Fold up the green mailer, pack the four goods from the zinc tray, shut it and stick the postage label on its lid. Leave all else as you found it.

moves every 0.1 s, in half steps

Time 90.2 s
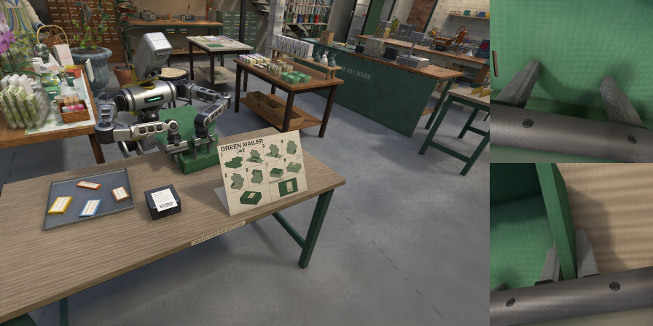C534 R431699523519594472418500442012e358645503 L455701557498600503419500441075e481644622

hold
hold
hold
R505534494494498495490 L511500505506498505460
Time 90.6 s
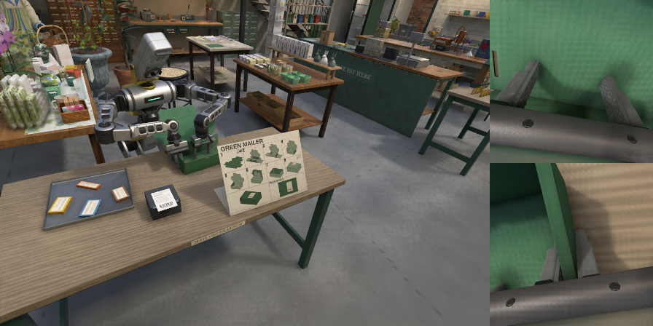C534 R431699523519594472418500442012e358645503 L455701557497600504419500441075e481644622

R504526491 L524472505507490510460
R502524490491500496495 L538428494499464511460
L540396481493440510460
R502522490492502494500 L546394473491430509467
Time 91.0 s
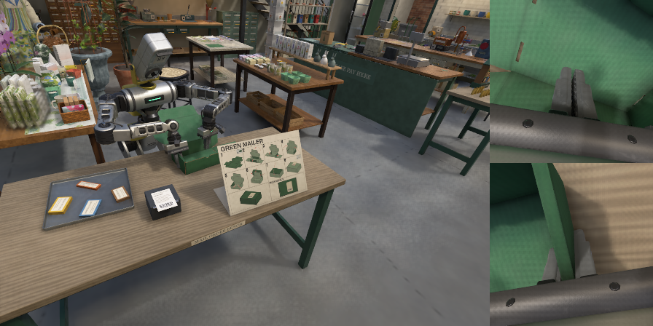C534 R431699523519594473419500441009e358644503 L462685555489599500441493419000e482639625

L557412467491428509500
L576450460490432511500
L595486454492436512500
L604504452493438510500
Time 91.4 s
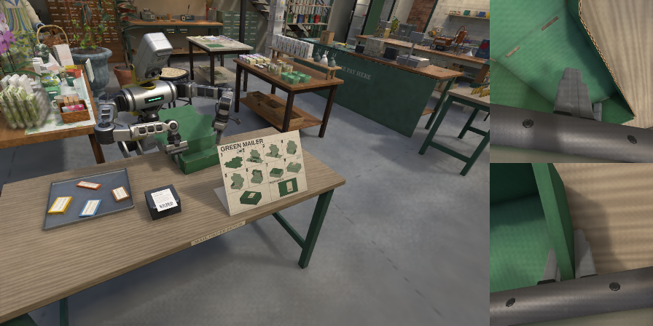C534 R431699523520594473419500441009e358644503 L480676547484598487489485402000e482635625

L605508450493438510500
L603508451493440510500
L596514455494446508500
L568540468496462505500
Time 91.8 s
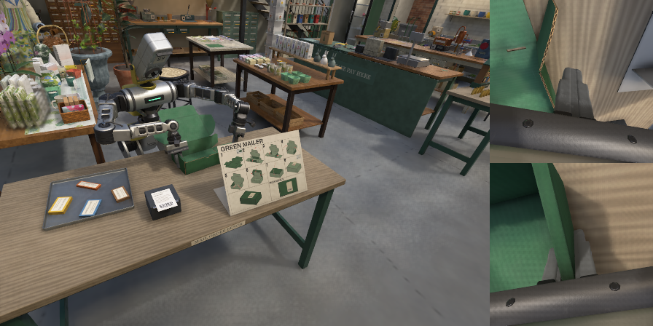C534 R431699523520594473419500441009e358644503 L500677537485596476531482407000e477635615

L537572482497480501500
L516592494
L506594505501498498500
L507568536505500503500
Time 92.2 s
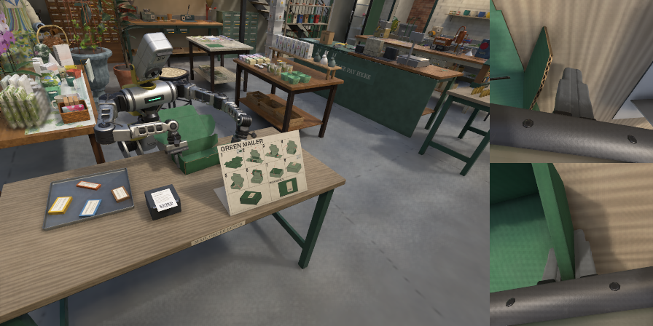C534 R431699523520594473419500441009e358644503 L503695538486596475537482409000e477643614

L511534567508500506500
L494510583514500509500
L470504583516500512500
L444502562511500510500
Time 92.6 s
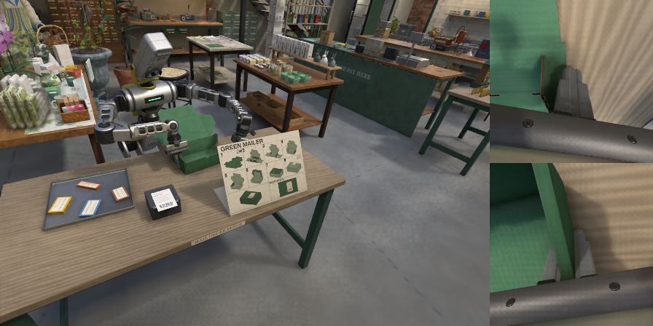C534 R431699523520594473419500441009e357644503 L500697555480597484538493408000e483645628

L427500539
L417500508498502499500
L417500483492502494500
L428502455482500487500
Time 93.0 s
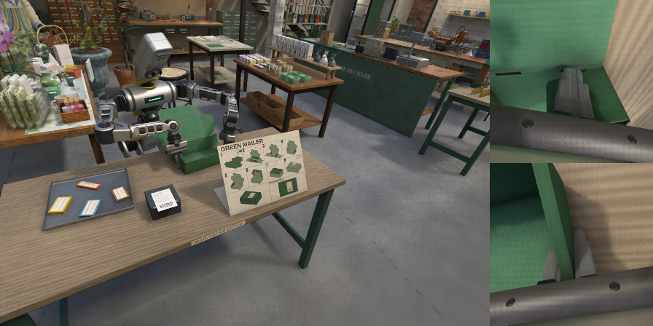C534 R431699523520594473419500441009e357644503 L483697555483597480537487408000e485646638

L445504434474500481500
L469504430475502484500
L489504438483502490500e494496471
L503502460e495494478
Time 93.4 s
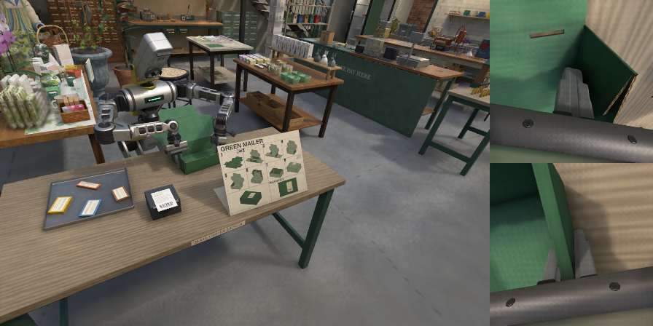C534 R431699523519594473419500442009e358644503 L477697542493594465534470411000e484647634

L504500486
L506500529507500508500
L513498568519500516500
L529500580525500518500
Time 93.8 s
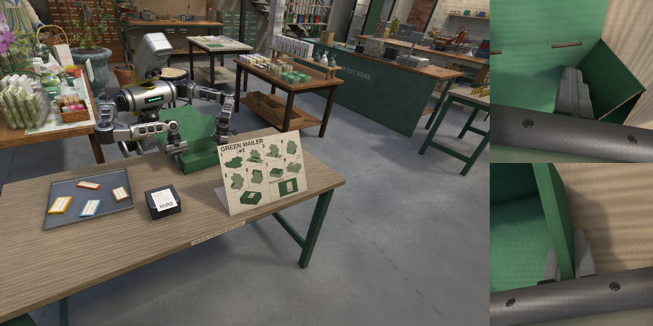C534 R431699523519594473418500442009e358644503 L479697551486595474536480409000e485646636

L547500575526500519500
L555498576515500520500
L550492583501500521500
L534494593498500519500
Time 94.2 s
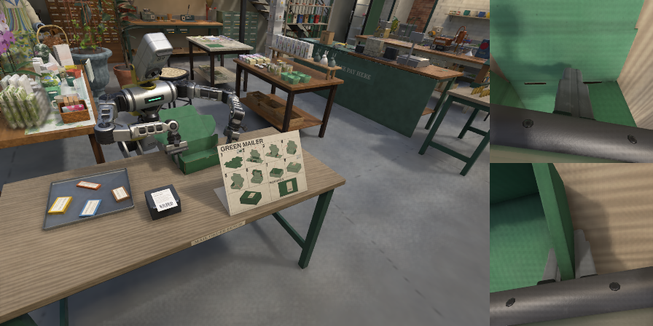C534 R431699523519594473418500442009e358644503 L489695568473594481538492408000e486646646

L513496594500500518500
L504498562501500512500
L501500522
hold
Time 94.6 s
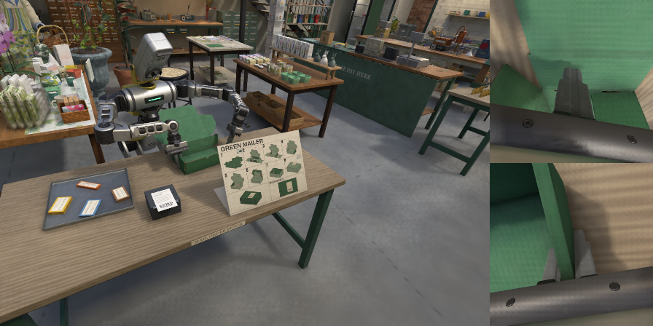C534 R431699523519594473419500442009e358644503 L490695579467592481538495408000e486646658

hold
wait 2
L504502497
L504504495
hold
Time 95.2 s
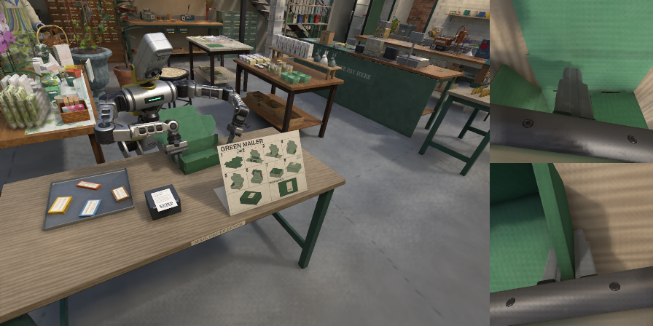C534 R431699523519594473419500442009e358644503 L490695579467592481538495408000e486646658

hold
hold
L488502545506500507500
L475502592511500514500
L463504607512498521500
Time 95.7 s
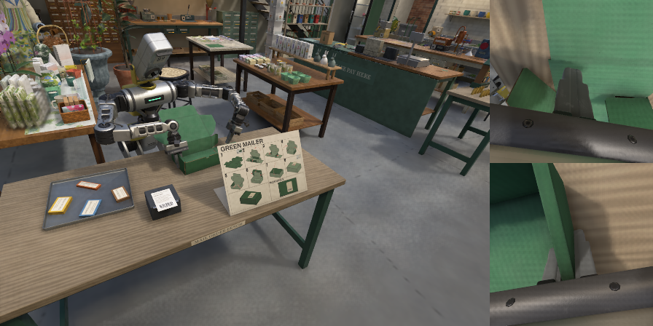C534 R431699523519594473419500442009e358644503 L487695588462591484539500408000e485646665

L452504599511496527500
L441508583510496531500
L434508562507496532500
L434508518502496525500
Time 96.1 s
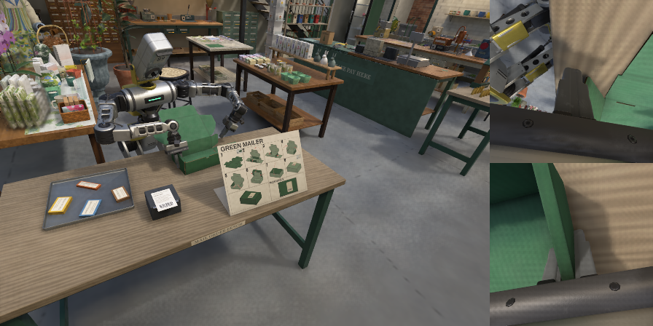C534 R431699523519594473419500442009e358644503 L475696606445582488540514409000e481646680

L443508476497496516500
L474506452493498506500
L507504448491500496500
L537502444490502484500e514498460
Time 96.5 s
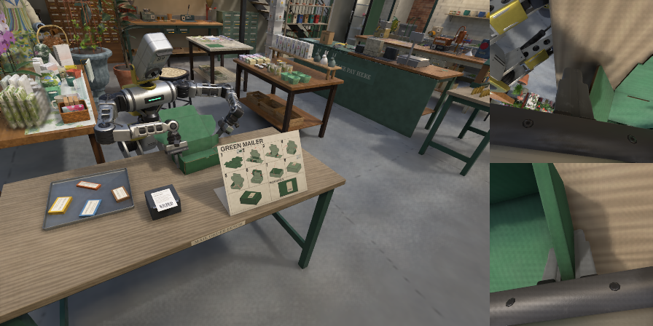C534 R431699523519594473418500442009e358644503 L469697599441579484541512409000e482648677

L553502439489504473500e515490458
L552502436494504460500e514488456
L538502432501504452500e514490447
L516498424505502456500
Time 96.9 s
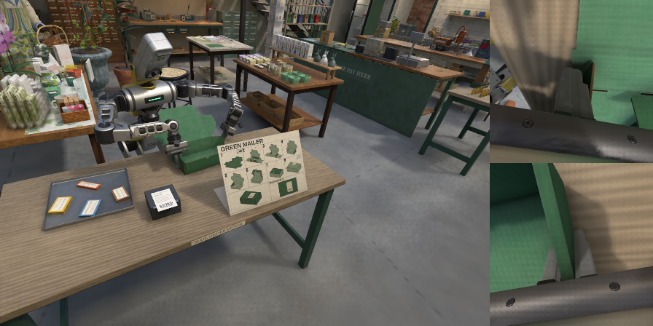C534 R431699523519594473418500442009e358644503 L479698586463591482539497408000e485646666

L496498419509502467500
L475498422511500485500
L455500430513500501500
L437502451522500515500
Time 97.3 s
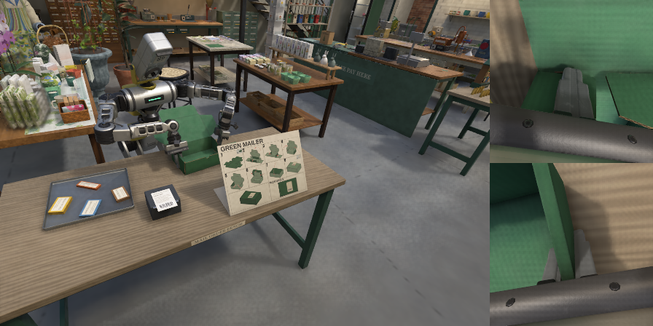C534 R431699523519594473418500442009e358644503 L474697570476596490538499407000e487645647

L425502472528500520500
L429502496523500517500
L444504511513500510500
L468504512506500505500
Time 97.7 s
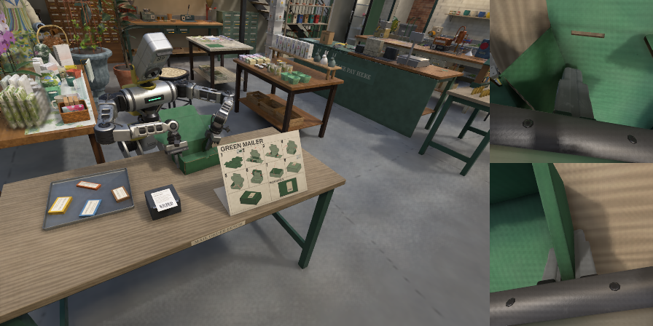C534 R431699523519594473419500442009e358644503 L459697568465594505536518409000e485646637

L495502502501500503500
L531500490491500496500
L564500486482500487500
L580500498477500483500
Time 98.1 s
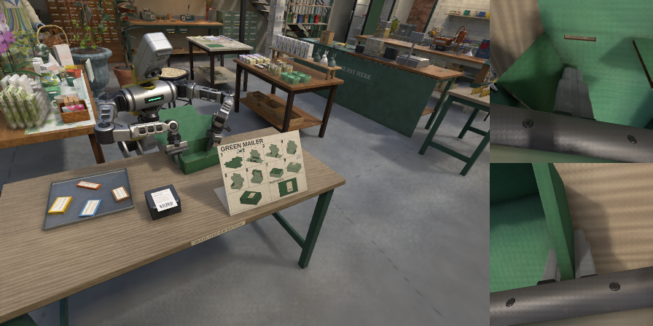C534 R431699523520594473419500441009e358644503 L464697567469595499537512408000e486646639

L582500514475502482500
L578496523481516484500
L575494524489532486500
L577492519493552486500
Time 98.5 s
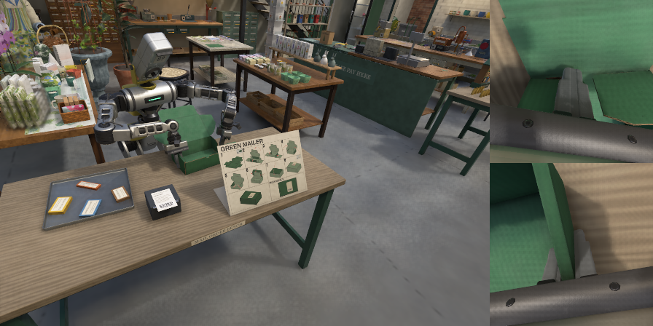C534 R431699523520594473419500441009e357644503 L481696571479597489526494404000e487645649

L579492515499570484500
L579498519501578483500
L583506526501580483500
L586514534500580482500
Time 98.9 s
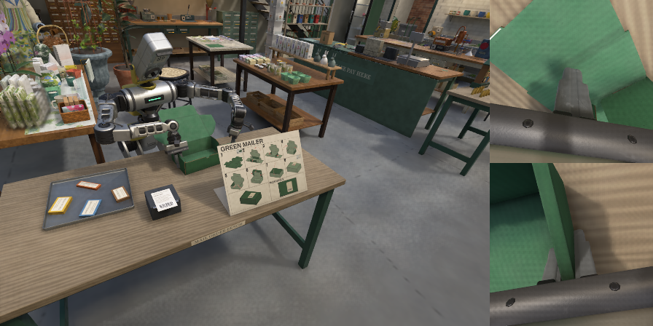C534 R431699523520594473419500442009e358644503 L498695576487599497471494404000e487644646

L585518535500580482500
L587522536500580482500
L581522534500574485500
L552514522501546489500
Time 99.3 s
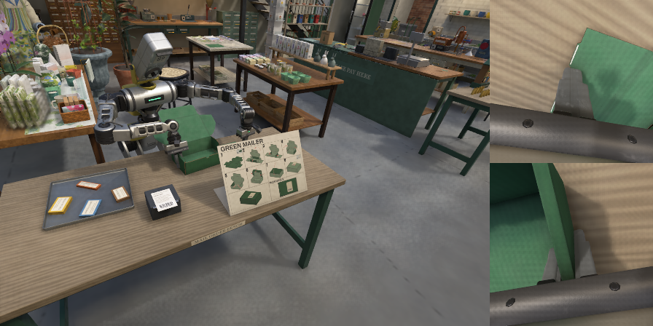C534 R431699523519594473419500442009e357644503 L516699583499600501423500436000e487644648

L519504507500518496500
hold
hold
hold
hold
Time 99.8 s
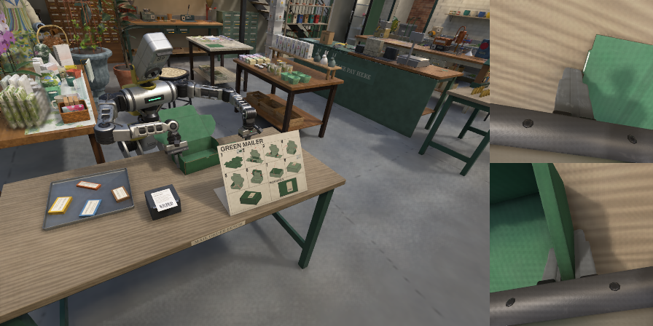C534 R431699523520594473419500442009e358644503 L519700585501600501418501442000e487644648

L500516500501498498500
L497526501
L491522496
L487506490
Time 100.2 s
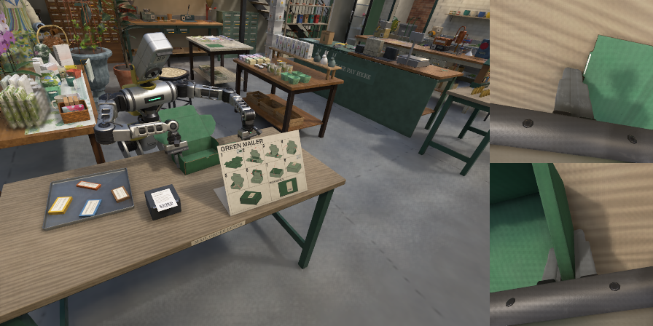C534 R431699523519594473419500442009e358644503 L518702585502600501419503441000e487645649

L485500489499500502500
L491490491e501490498
L489478490e501486498
L487472490e502488496
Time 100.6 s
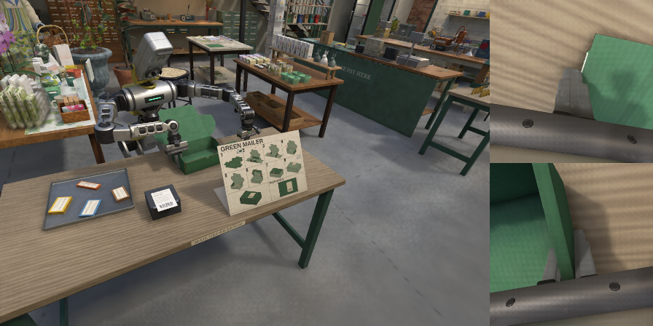C534 R431699523519594473419500442009e358644503 L517700584503600502420503440000e487643649

L484470486e500484500
L479466484e501484494
L474462479
L467466476
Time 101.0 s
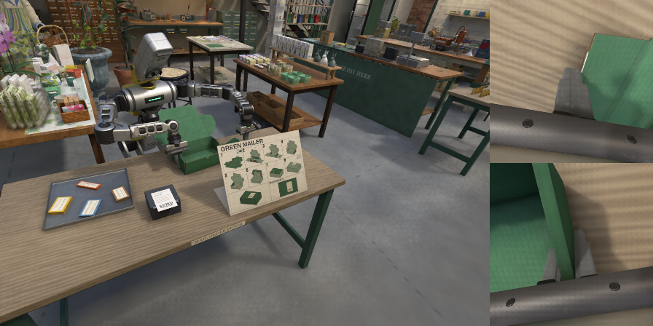C534 R431699523519594473419500442009e358644503 L515692583503600502420504440000e487640648

L461472471
L456478466497504507500
L453488465491504515500
L453498465488504521500
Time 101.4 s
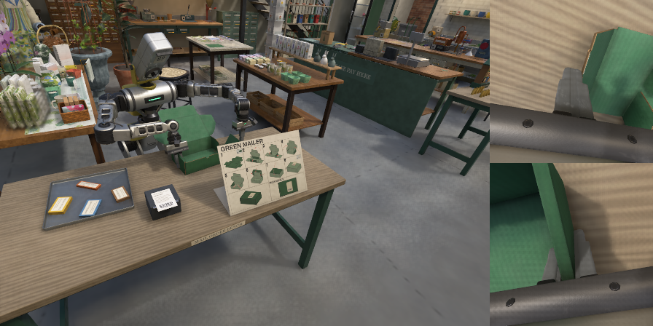C534 R431699523519594473419500442009e358644503 L508686578500600498419499441000e487638646

L471498478
L490498489497500505500
hold
L501502498499500502500
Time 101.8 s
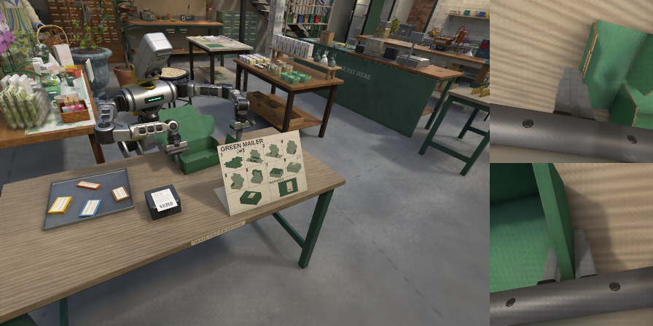C534 R431699523519594473419500442009e357644503 L504685575494600495419492441000e487638646

L499506497499500502540
L497520496495500506540
L496534494492500512540
L503544499496500509517
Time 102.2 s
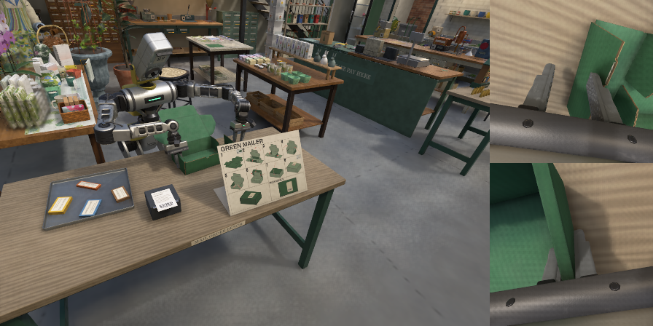C534 R431699523519594473419500442009e358644503 L504688575489599492420486442040e487640647

L509548504500500500500
L512548508506500492500
L512546508510500487500
L513542506512500484500
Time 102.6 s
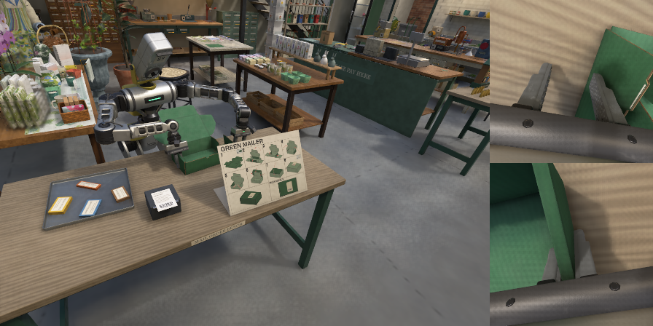C534 R431699523519594473419500442009e358644503 L506697576493600495420491441048e487644647

L509538504511500485500
L501522498507500490500
L493508492501500498500
L492496489494500508500
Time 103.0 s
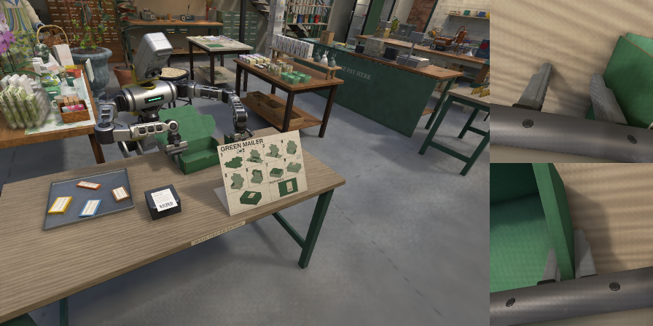C534 R431699523519594473419500442009e358644503 L507702577500600499419500441048e487645646

L493490492488500516500
L491486491481500522500
L489488490477500525500
L488488488474500523500
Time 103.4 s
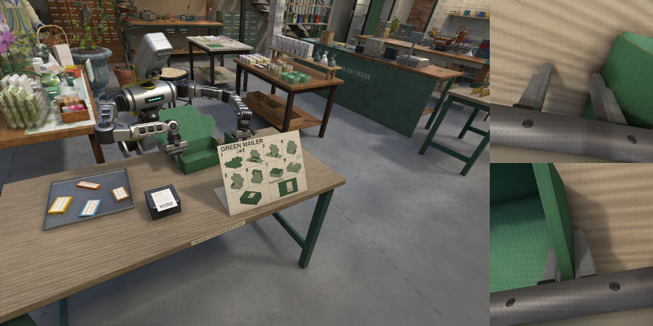C534 R431699523519594473419500442009e357644503 L506700576486598487421481442047e487646649

L484488486472498522500
L479486484471498524500
L475488482471498524500
L473488478472498522500
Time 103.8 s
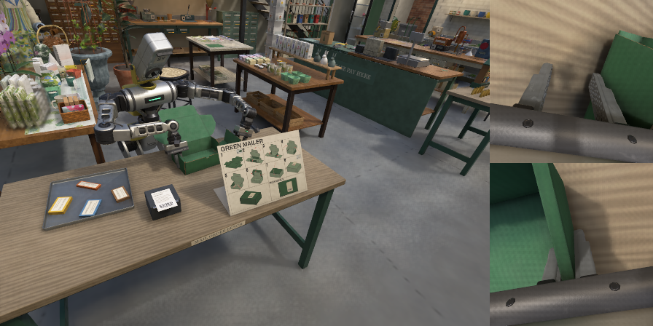C534 R431699523519594473419500442009e357644503 L504697574472590468427458446046e486649656

L468488474472498522500
L466488473472494522500
L472484476471492520500
L470482475471490515500
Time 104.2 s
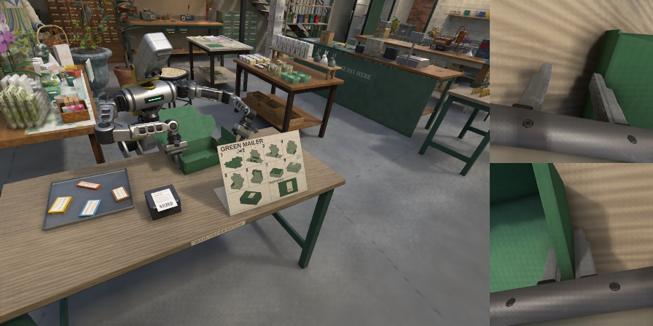C534 R431699523519594473419500442009e357644503 L497694570461576449437437454048e485653661

L466482473472488513500
L459482470475486510500
L456478466479486508500
L470464475486488502500
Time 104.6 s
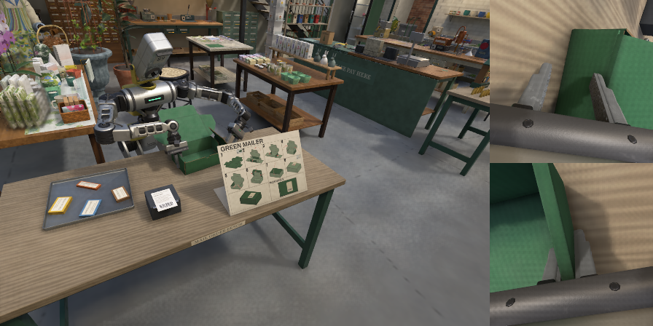C534 R431699523520594473419500442009e357644503 L489690564462562432447425461048e483655668

L483454485492492498500
L476468480
L463494470
L465510470505500494500e507488481
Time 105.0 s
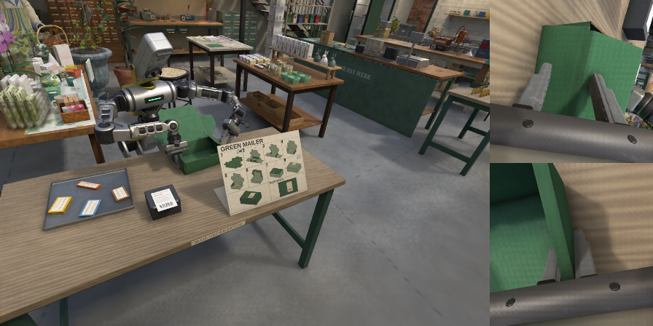C534 R431699523519594473419500442009e358644503 L483683559465560428447424462048e484653668

L473514478511500485500e508484479
L484516488519500478500
L492520494521500474500
L497518496522500473500
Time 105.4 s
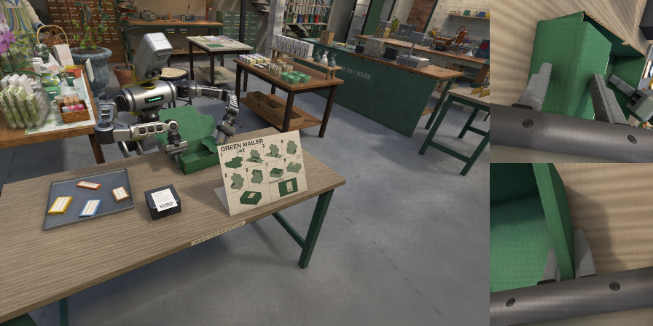C534 R431699523519594473419500442009e358644503 L479685556475571435437437455048e485650664

L499518497522500471500
L500520496522500471500
L500520496522500471500
L499520497522500471500
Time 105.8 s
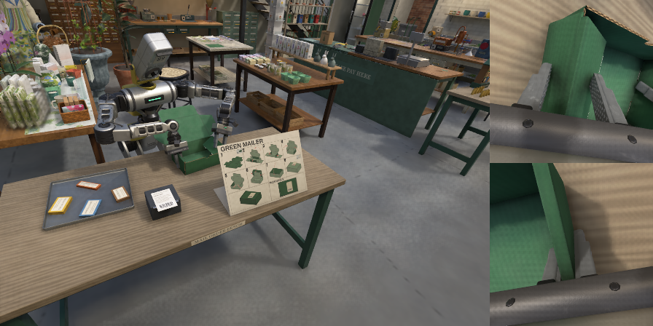C534 R431699523519594473419500442009e358644503 L478688556492585447426459446048e486646657

L499520497522500473500
L501520498522500473500
L503520499522500473500
L509522504522500471500
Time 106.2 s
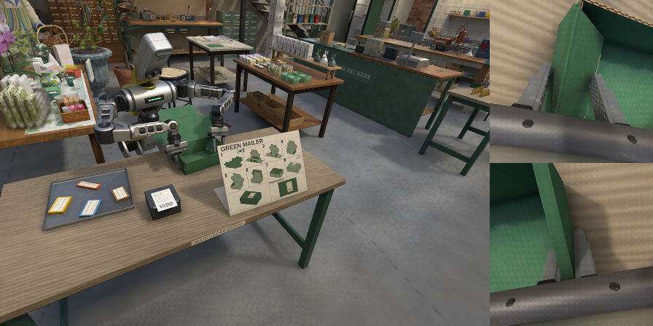C534 R431699523519594473419500442009e358644503 L478692556510592461420484442048e487644648

L514522509519500474500
L513514506512500484500
hold
hold
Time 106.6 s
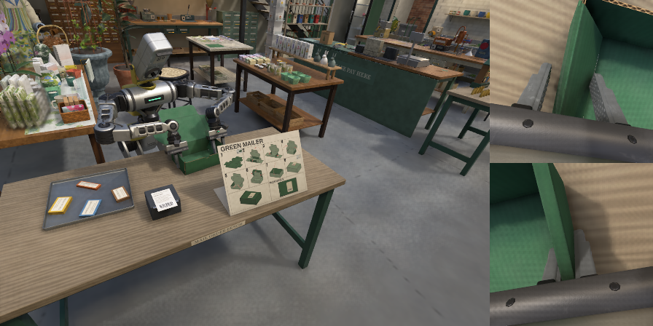C534 R431699523519594473419500442009e358644503 L480694557522593469419500441048e486643644

hold
hold
hold
hold
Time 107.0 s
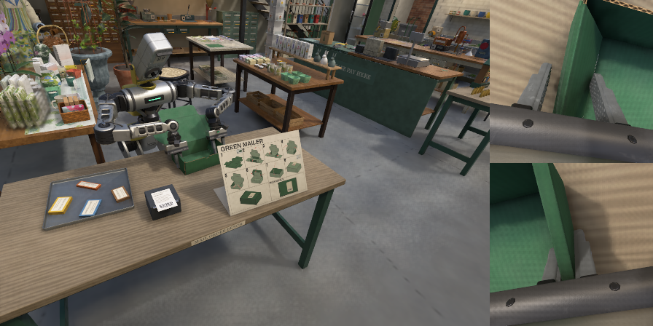C534 R431699523519594473419500442009e358644503 L480694557522593469419500441048e486643644

L506508501500500500460
L507508503500500500460
L509508504502500501460
L508504502500500500480
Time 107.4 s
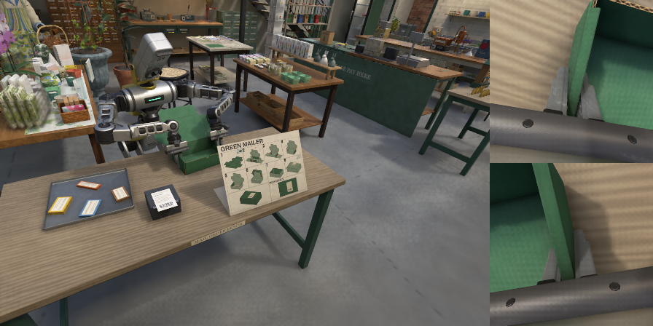C534 R431699523519594473419500442009e357644503 L481695558522593470419500441009e486643645

L501502498
L501502498
hold
hold
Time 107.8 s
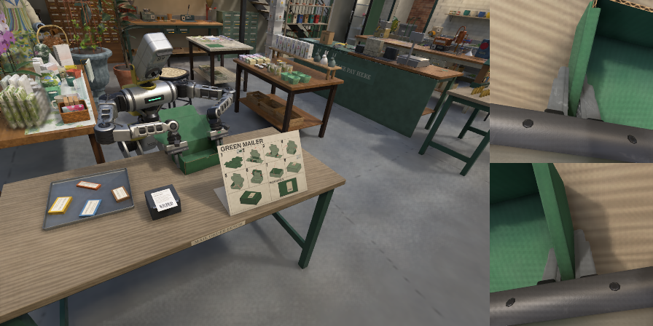C534 R431699523519594473419500442009e358644503 L482695558522593470419500441008e487643645

hold
R501522494492500494509 L501516498500500500509
R501524494 L501528498
R501528494 L501540498500500500509
